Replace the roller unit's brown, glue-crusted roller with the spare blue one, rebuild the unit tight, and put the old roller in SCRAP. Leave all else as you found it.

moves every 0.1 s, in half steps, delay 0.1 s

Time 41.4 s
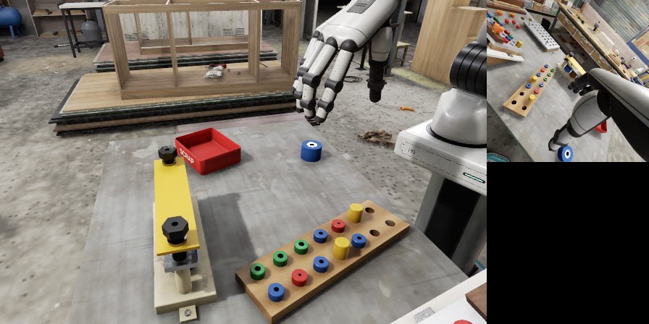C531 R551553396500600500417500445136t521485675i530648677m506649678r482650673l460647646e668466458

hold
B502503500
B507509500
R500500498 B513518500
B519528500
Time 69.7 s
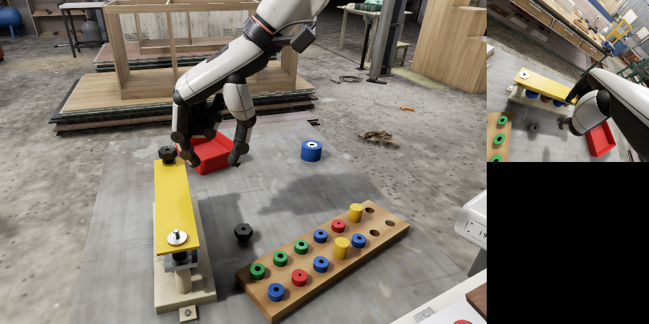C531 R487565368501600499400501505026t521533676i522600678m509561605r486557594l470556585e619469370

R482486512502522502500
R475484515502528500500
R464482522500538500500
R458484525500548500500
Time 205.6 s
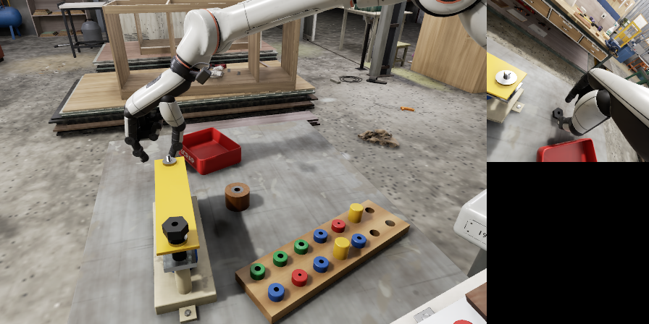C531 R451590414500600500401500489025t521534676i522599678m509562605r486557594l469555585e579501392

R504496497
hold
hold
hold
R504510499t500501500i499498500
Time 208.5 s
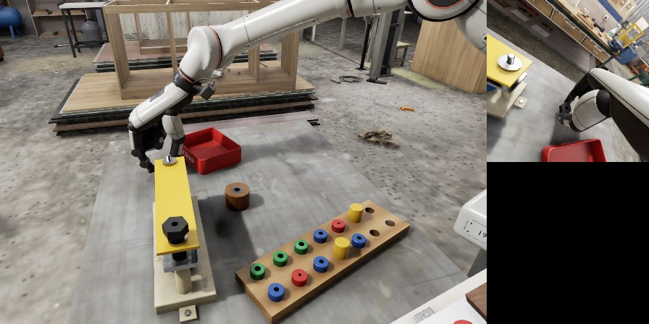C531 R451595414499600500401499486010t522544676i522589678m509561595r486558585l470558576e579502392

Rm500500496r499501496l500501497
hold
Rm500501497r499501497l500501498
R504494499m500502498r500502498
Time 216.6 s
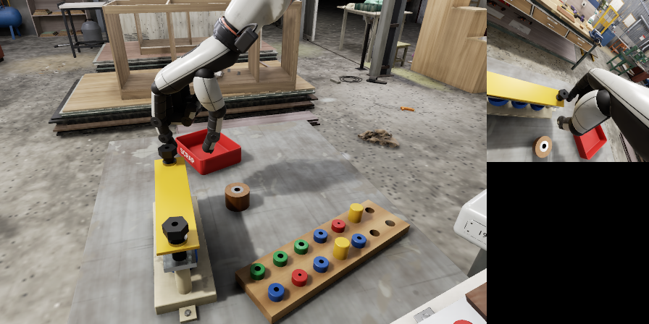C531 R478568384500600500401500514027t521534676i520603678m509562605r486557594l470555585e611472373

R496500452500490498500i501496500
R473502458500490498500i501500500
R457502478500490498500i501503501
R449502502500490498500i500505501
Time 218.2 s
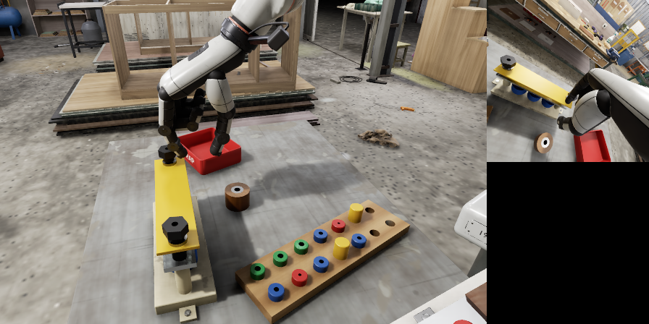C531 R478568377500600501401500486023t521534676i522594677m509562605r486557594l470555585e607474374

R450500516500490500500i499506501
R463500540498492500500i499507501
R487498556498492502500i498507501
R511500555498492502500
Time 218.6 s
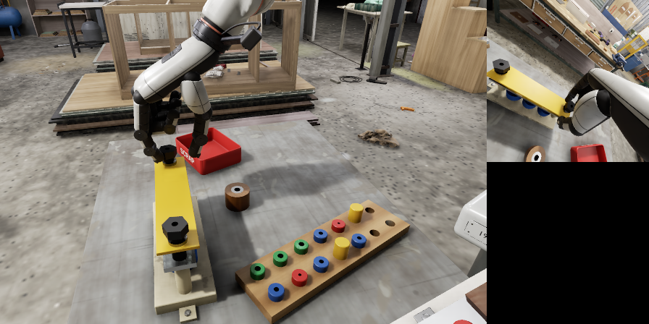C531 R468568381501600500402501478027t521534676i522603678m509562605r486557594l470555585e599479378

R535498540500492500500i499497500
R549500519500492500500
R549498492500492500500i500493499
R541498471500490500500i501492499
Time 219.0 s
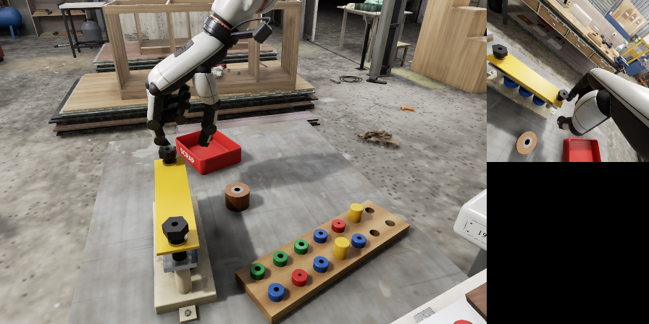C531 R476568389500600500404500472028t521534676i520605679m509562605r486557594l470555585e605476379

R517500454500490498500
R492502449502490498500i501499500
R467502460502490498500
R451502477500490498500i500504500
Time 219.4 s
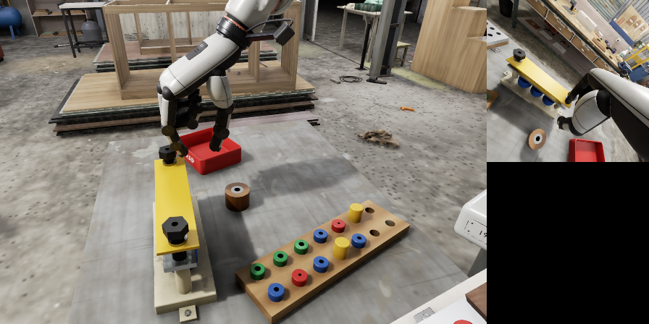C531 R478568380500600500406500466022t521534676i522593677m509562605r486557594l470555585e604476377

R437502502500490500500i499506501
R435500519498492500500i499507501
R459500520i498506501
R489500506i499502500
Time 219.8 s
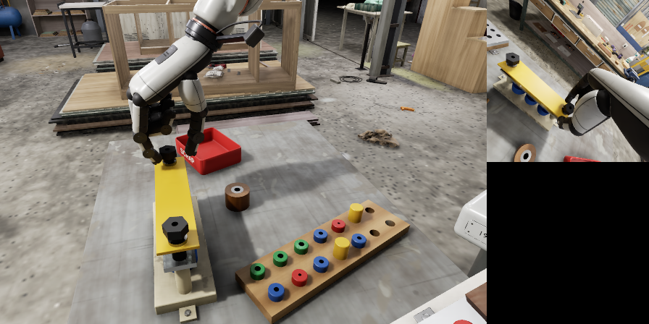C531 R465569380501600500409501460025t521534676i522599678m509562605r486557594l470555585e593484380

R502496498500500502500i499500500
Ri500499500
R500498500
R503498505
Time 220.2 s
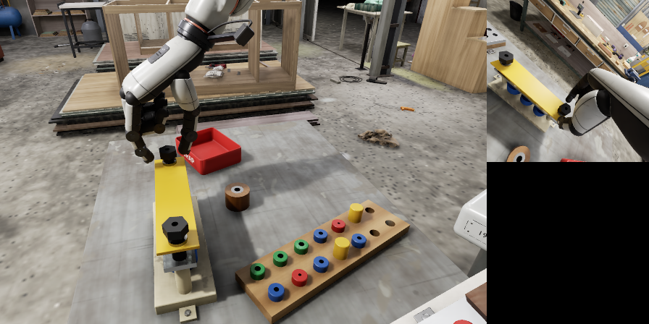C531 R465569380501600500409501460026t521534676i521600678m509562605r486557594l470555585e593484380

R518496529
R532494549
R546494544
R552498524
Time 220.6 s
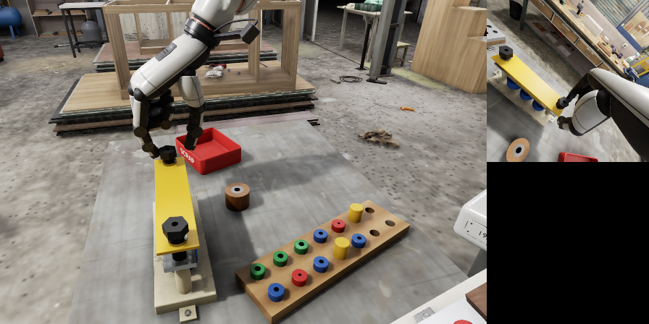C531 R469568388500600500408500460026t521534676i521601678m509562605r486557594l470555585e597481382

R552500496i500497499
R547500470i501496499
R527498450i501497499
R505500442i501500500
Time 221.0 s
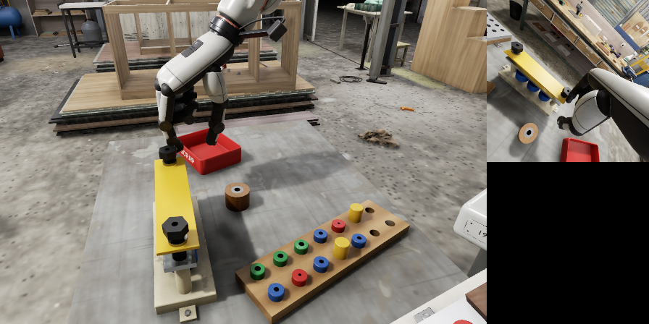C531 R479568386499600500408499460024t521534676i521596677m509562605r486557594l470555585e605476380

R498502447i500503501
R493500456
R465498470i499502501
R438498488
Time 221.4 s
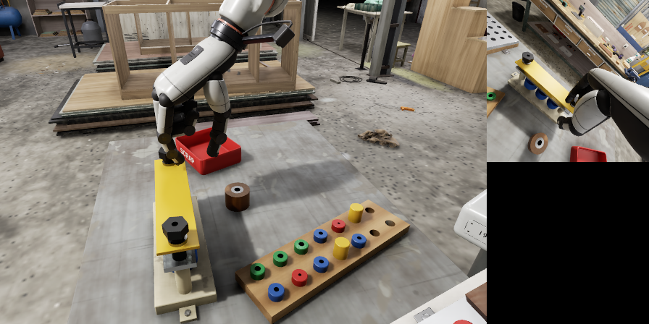C531 R477568376500600500409500460025t521534676i522598678m509562605r486557594l470555585e602477377

R438502517i500501500
R452500536
R477498529
hold
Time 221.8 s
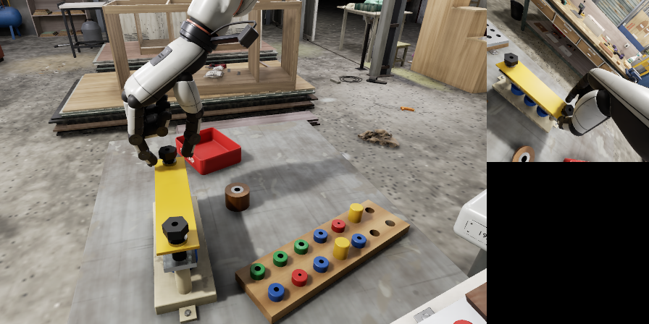C531 R465569380501600500409501459025t521534676i522599678m509562605r486557594l470555585e592484380

R502496500
hold
hold
R504498499500502502500
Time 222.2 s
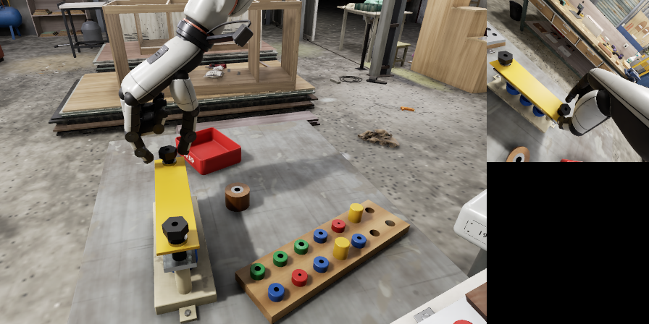C531 R464569380501600500409501460025t521534676i522599678m509562605r486557594l470555585e592484380

Rt500502500i499498500
R504496499500482500500t501508499i501492499m500500499r500501499l501500499
R504498499500460500500t500501500i500499500m499500500r500501500l501500500
R502500500500450500500t501509498i501490498m500500499r500501499l500500499
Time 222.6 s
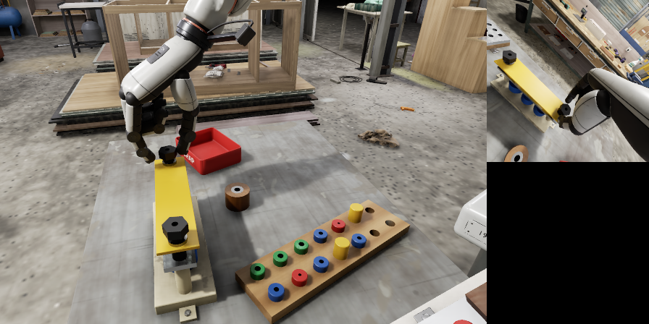C531 R465569380500600500415500447019t522538676i522594678m509562604r486557593l470556584e590486381

R502498498500450500500t500498501i499503501m500500501r500500501l500500501
R502498500500450500500m500500501
R502498500498452498500t499496501i499502501
R504500499498470498500i500495500
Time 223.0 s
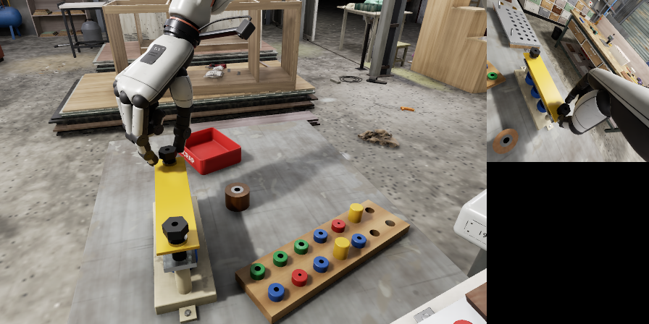C531 R464569380499600501440500420022t521536677i522596678m509562605r486557594l470555585e581496385

Rt500499500
Ri500494500
Ri500494500
Ri500494500
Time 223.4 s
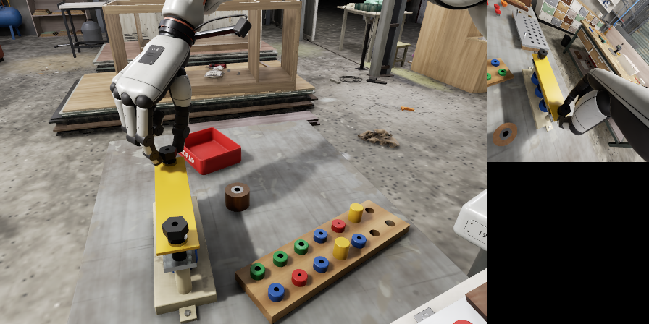C531 R465569380500600500444500417019t521535677i522589678m509562605r486557594l470555585e580498386

Ri500494500
Rt500506499i500495498r500500499l500500499
Rt501518496i502484494m500500497r500500497l500500497
Rt503530491i505472488m500499495r500500496l501500496
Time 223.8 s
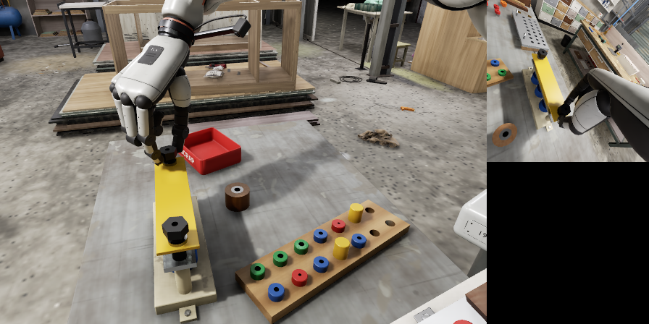C531 R465569380500600500444500417013t521539676i522586678m509562605r486557593l470556584e580498386

Rt504537487i507463483m500500495r500500496l501501496
Rm500500495r500500496l501501496
R504496501500506500500i507463483m500500496r500500496l501501496
R502496502500532500500m500500496r500500496
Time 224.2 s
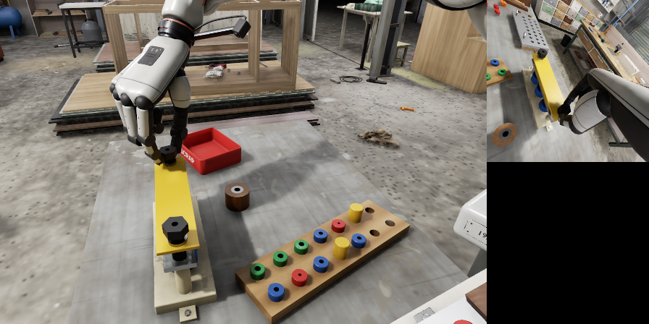C531 R465569380500600500442500418011t521541676i523585678m509562599r486557587l470557579e580498386

R502496502500558500500m500500496r499501496l500501497
R504496501500568502500t504536487m500500496r499501496l500501497
R504496501502566502500m500500496r499501496l500501497
R504496499502564502500m500500496r500501497l500501497
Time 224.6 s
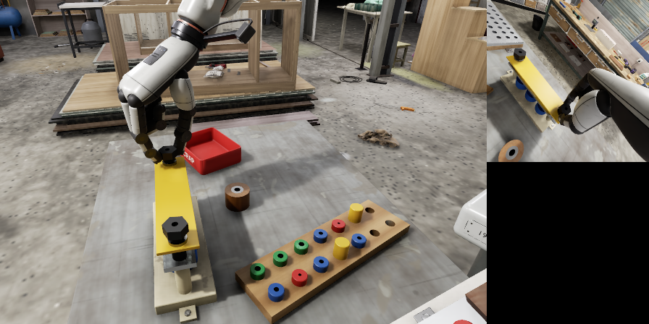C531 R464569380501600499412500453011t520541676i523585678m509562594r486558583l470558575e591485381

R504496499502558502500m500501496r500502497
R506496501502550502500
R504496501502546502500
R504494501502548502500t506535487m500501499r499502499l500501499
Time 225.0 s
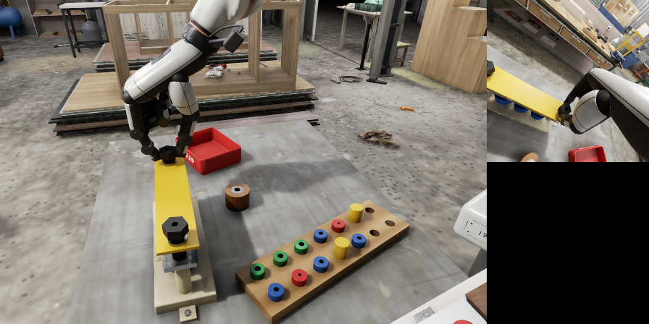C531 R464569381500600499400500492011t520541676i523585678m509563590r486559580l469559573e597480376

R506494499502548500500
R506494499502546500500
R504494499502546500500
R504494499502552500500t507535487
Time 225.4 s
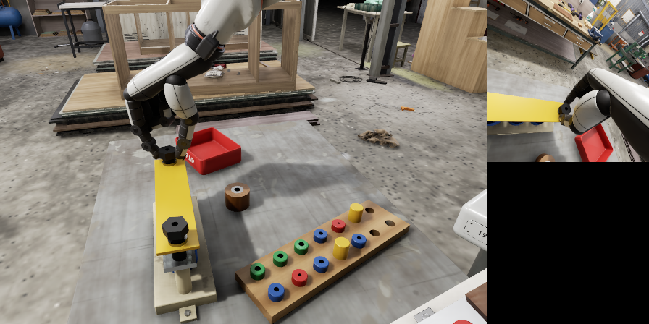C531 R465569381500600499404501528012t519542676i523585678m509564589r485561579l469560572e598479372

R506494499502556500500
R504494499504560499500
R504494499504570499500t509535487
R504492501502580500500
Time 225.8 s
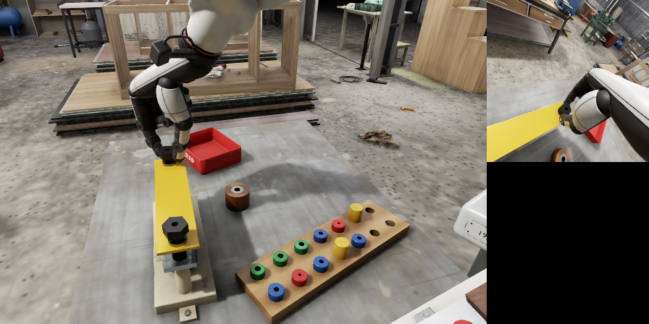C531 R465569381500600499427500568012t518541676i523585678m509564589r485561579l469560572e594482367

R504492501502582498500
R504492499502582498500t511536487
R504492499502572498500
R504492499502562498500t514537487i505464484
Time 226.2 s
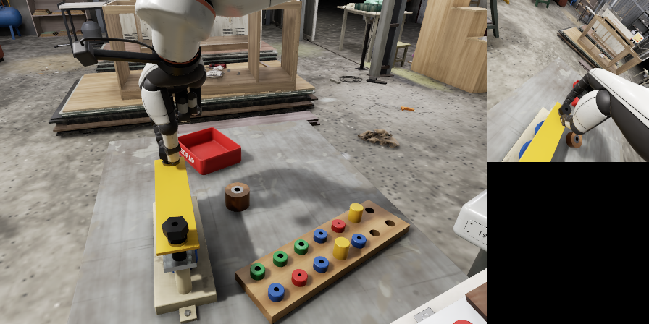C531 R465569382499600499477500597011t514541675i524584678m509564589r485561579l469560572e581494362

R504492499502556498500
R506492499502544498500t519537487i505465484
R504498499500500500500
Rt522538487
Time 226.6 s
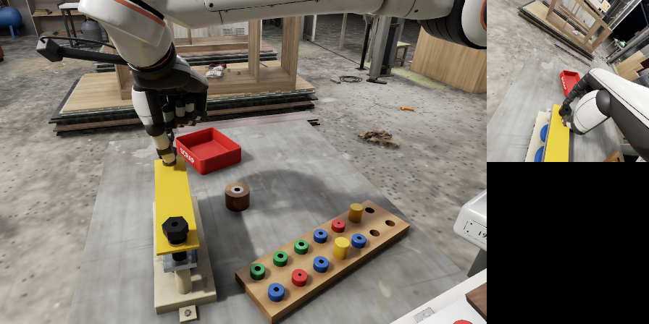C531 R465570382499600500499500600011t512541675i523583678m509564589r485561579l469560572e574503361

hold
Rt521539486i506467485
hold
Rt520537487i505468486
Rt510518496i501484495
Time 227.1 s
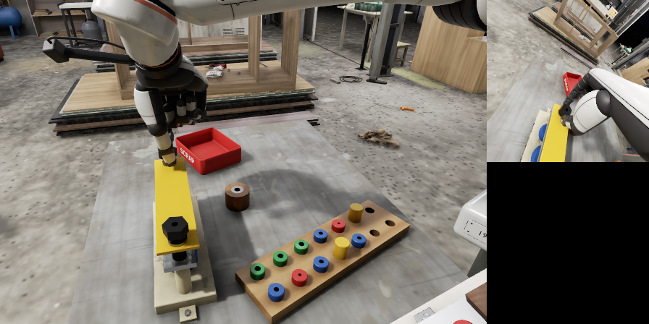C531 R465569382499600500496500600012t514541676i524583678m509564589r485561579l469560572e575502361

Rt499500500i498500500
Rt497499500i495501500
R502498500t499498500i498501500
Rt501498500i499501499
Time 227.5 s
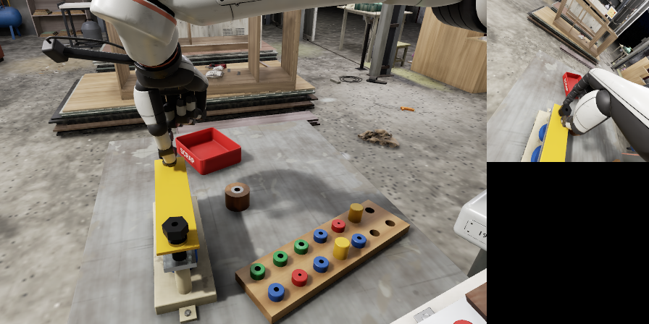C531 R465569382499600500496500600015t512539676i524586678m509564589r485561579l469560572e575502361

Rt501497500i499502499
Rt505492500i499512499m500501504r500499502l500499502
Rt506494501i498515500m500498509r500497509l501497507
Rt506498500i499511500m500495509r500498506l501498505
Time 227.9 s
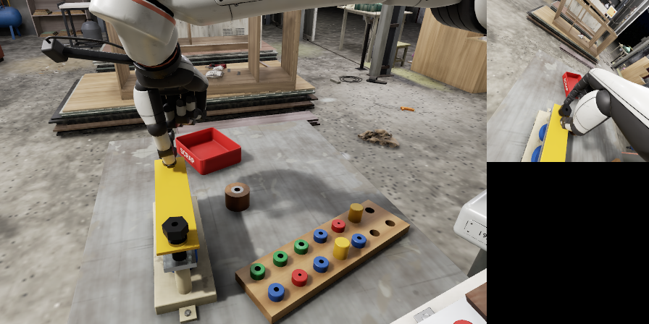C531 R465569382499600500497500600024t516533676i522593677m509565591r485560581l468559573e575502361

Rt504501500i499503500m499498509r500499504l501498508
R502484500t502496500i500505500m499500507r501498505l501499506
R502466500t501490500i500510500m500500503
R508456500500496500500t501488500i500512500m500500503r500498504
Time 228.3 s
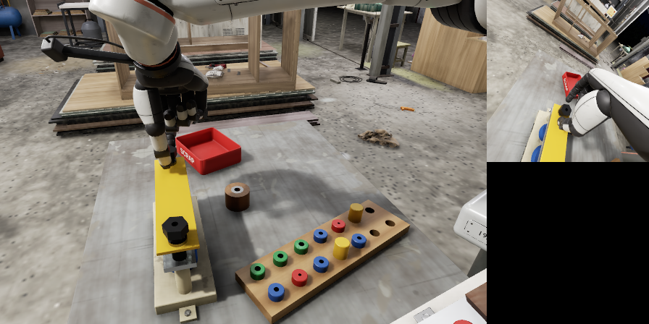C531 R465567382499600500497500600031t521530676i521603678m509561603r486557589l469556583e575502361

R515460503500490500500m500501502r500500503l501500501
R519472504500486500500
R521488504500484500500r500501502
R525502503500480500500
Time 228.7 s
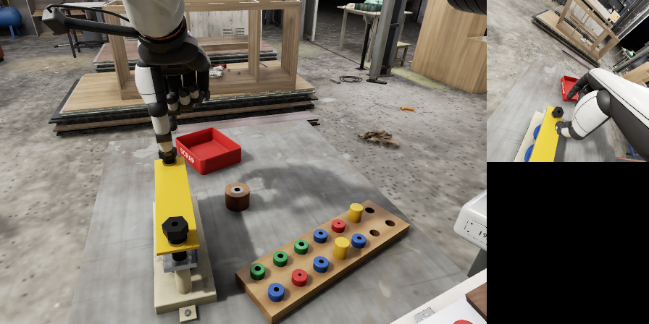C531 R468560382500600500489500599046t521520676i521613678m509562605r486556593l470556584e581494362

R534510505500474500500
R544520507500466502500
R551534508500460502500
R553544508500456500500
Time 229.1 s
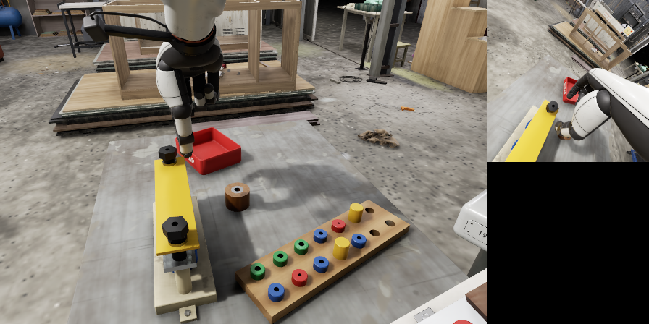C531 R475565383500600500466500594047t521520676i521613678m509562605r486557593l470556584e596481364

R559554509500450500500
R565558509500444500500
R567558511500444500500
R564554512498448502500
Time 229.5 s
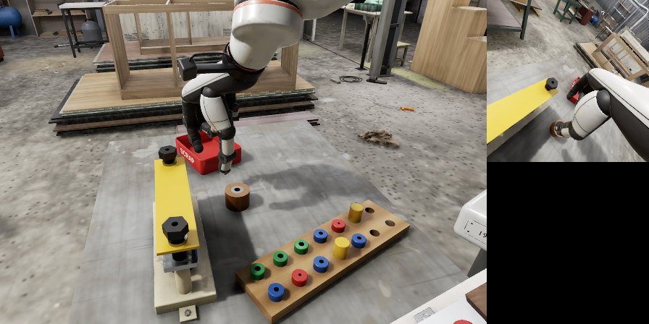C531 R488577386501600501432500573047t521520676i521613678m509562605r486557593l470556584e611471368

R546542507498464502500
R527528505500480500500
R511514502
hold
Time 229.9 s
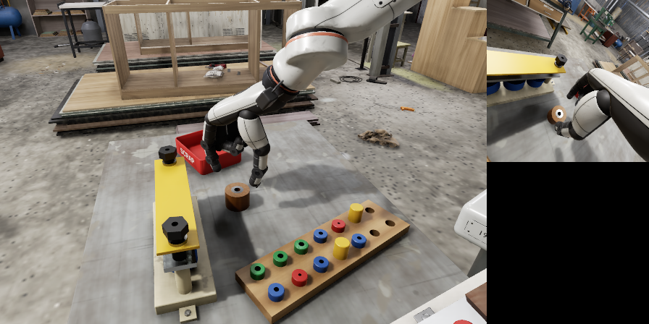C531 R497586387500600501416500555047t521520676i521613678m509562605r486557593l470556584e617469370

hold
hold
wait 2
R500500502
hold
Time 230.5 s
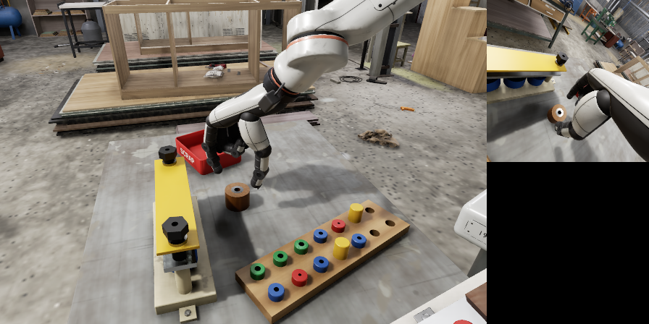C531 R496586387500600500417500555047t521520676i521613678m509562605r486557593l470556584e616469370

R500498502
hold
hold
R502512500
R502528500
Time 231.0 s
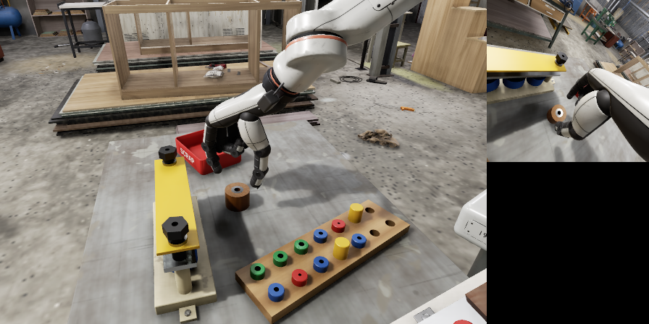C531 R496586387500600500417500555047t521520676i521613678m509562605r486557593l470556584e616470370

R502540500498498500500
R502540502
R502532502
R502520500
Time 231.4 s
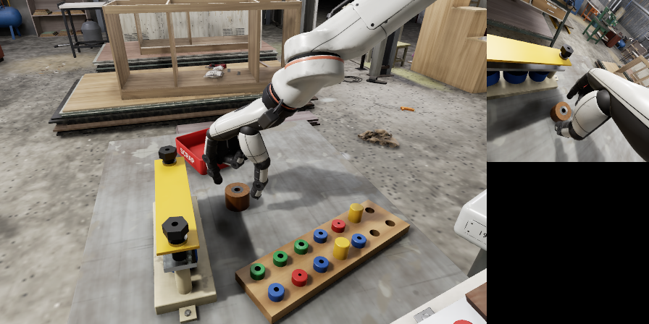C531 R496595388500600499416501554047t521520676i521613678m509562605r486557593l470556584e612471371

R502508500
R502502500
hold
Rt500504500i500497500
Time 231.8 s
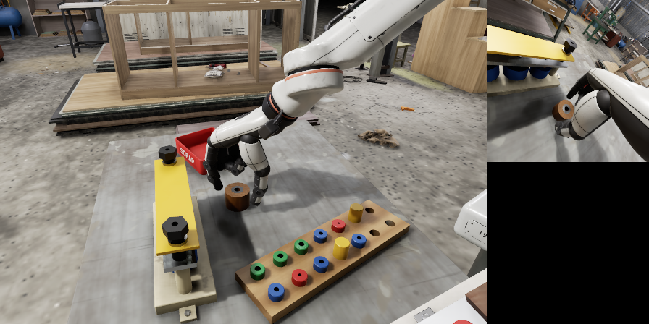C531 R496597387500600499416500554046t521520676i521613678m509562605r486557593l470556584e611472371

Rt500506500i500495500
hold
Rt500504500i500496500
Rt500504500i500496500
Ri500496500
Rt500504500i500496500
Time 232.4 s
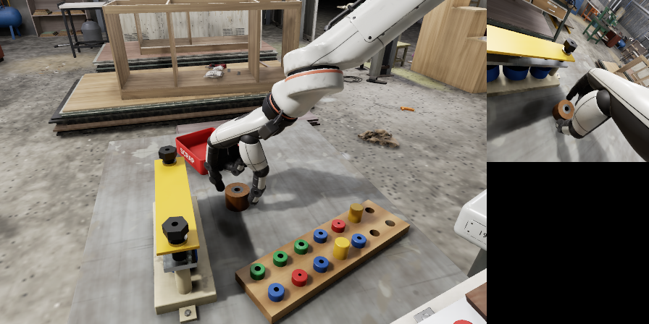C531 R496597387500600500416500555035t521528676i522605678m509562605r486557593l470556584e611472371

Rt500499500i500496500
hold
Ri500496500
hold
Ri500497500
Ri500497500
Ri499497500
Ri499496500
hold
Rt500501500i500499500
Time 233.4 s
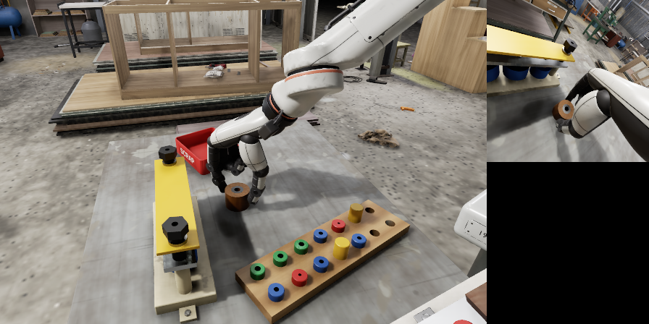C531 R496597387500600500416500555032t521527676i521598678m509562605r486557593l470556584e611472371

Rt500507500i501495499m500500499r500501499l500500499
Rt501514498i502488497m500500495r500500496l500500496
Rt501519497i502482496
Rm500500495r500500496l501501496
R502492500t501518497i502481496m500500496r500500496l501501497
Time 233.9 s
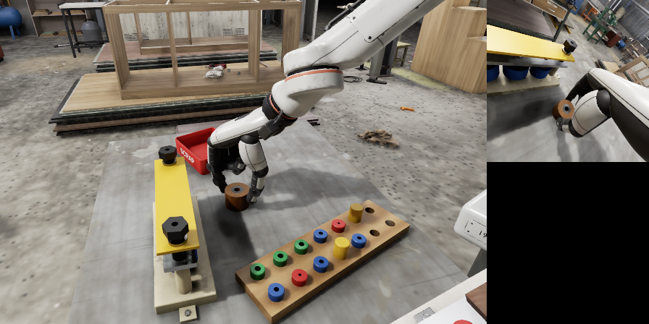C531 R496597387500600500416500555028t521530676i522596678m509562600r486557589l470556580e611472371

R502484500t502519497m500500496r500500496l501501497
R502474500m500500496r499501496l500501497
R502470500m500500496r499501496l500501497
R500478500i502482495m500500496r500501496l500501497
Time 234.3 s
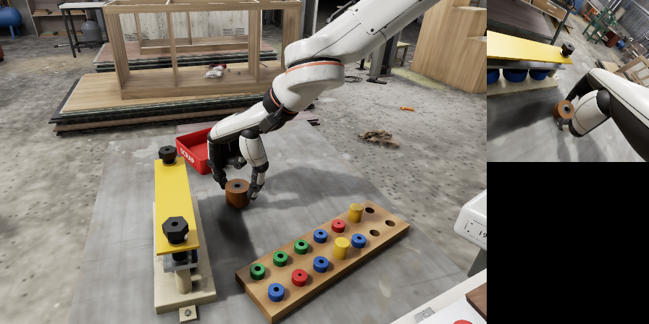C531 R496593387500600500416500554028t521530677i522596678m509562595r486557584l470558576e613471370

Rm500500496r500501496l500501497
hold
Rm500501497r499502498l500501498
R502494502
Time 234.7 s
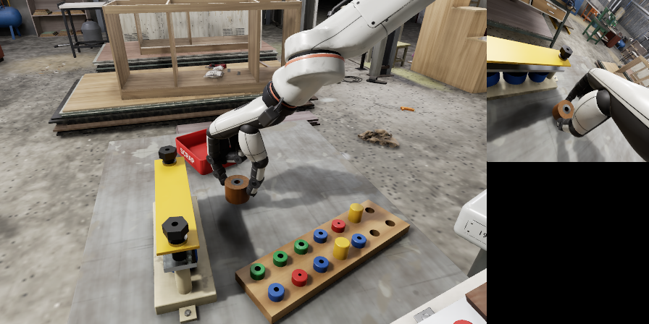C531 R496592387500600500416500555028t521530677i521596678m509563590r486558581l469559573e614471370

R500482508
R495470517t503519496m500501499r500502499
R489468537
R482472551500498500500
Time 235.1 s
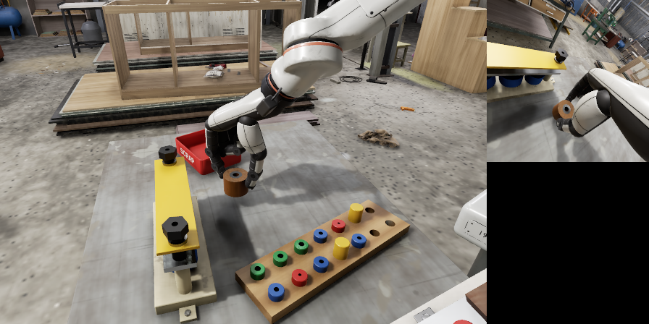C531 R495587392500600500416500554029t521529677i521596678m509564589r486561580l469560572e615470372

R485480546
R489486535500498502500
R489492535
R485492546502498502500
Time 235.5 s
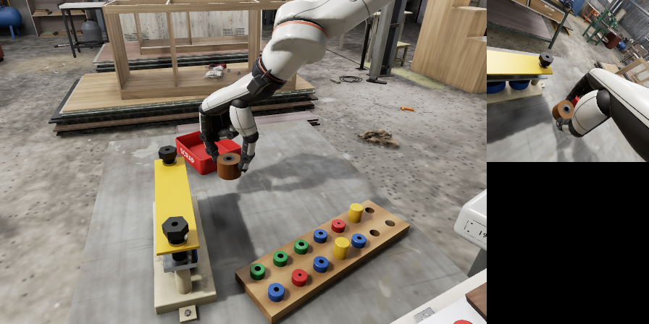C531 R491584401500600499415500553029t521530677i521596678m509564589r486561579l469560572e613471374

R477492566502496500500
R469488582500496500500
R468490592500496502500
R466490595500496502500
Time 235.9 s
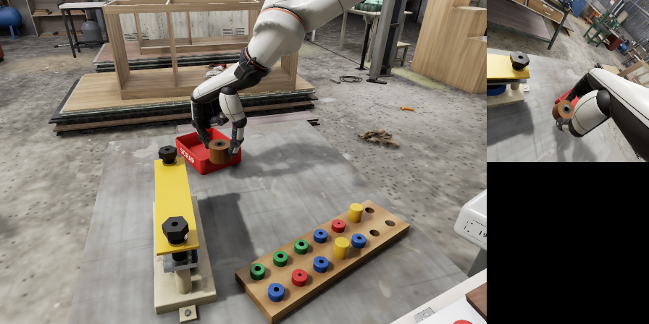C531 R484583418500600500413500550029t522530677i521596678m509564588r486561579l469560572e606475381

R467490590500496502500
R471490579
R481490557502498502500
R489492537
